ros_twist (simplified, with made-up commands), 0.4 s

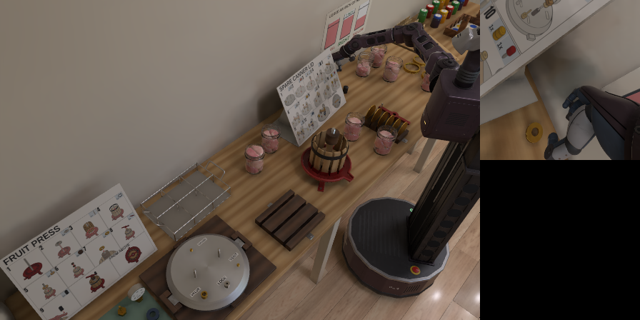R 496 -512 92, 0 0 -100, 100 -3 0, 31, tips 13 9 91, 13 69 92, 5 37 62, -8 34 55, -18 33 50. Base. Camera 544 1310 1331, 16 -66 -74, -97 -23 0

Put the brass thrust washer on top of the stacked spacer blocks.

twist: {linear: {x: 0.000, y: -0.002, z: -0.074}, angular: {x: 0.00, y: 0.00, z: 0.00}}
gripper: {position: 0.032}
thumb: {thumb_x: 0.000, thumb_y: 0.000, thumb_z: 0.000}
index: {index_x: 0.000, index_y: 0.000, index_z: 0.000}
middle: {middle_x: 0.000, middle_y: 0.000, middle_z: 0.000}
ring: {ring_x: 0.000, ring_y: 0.000, ring_z: 0.000}
little: {little_x: 0.000, little_y: 0.000, little_z: 0.000}
cmd_vel: {linear: {x: 0.000, y: 0.000}, angular: {z: 0.000}}
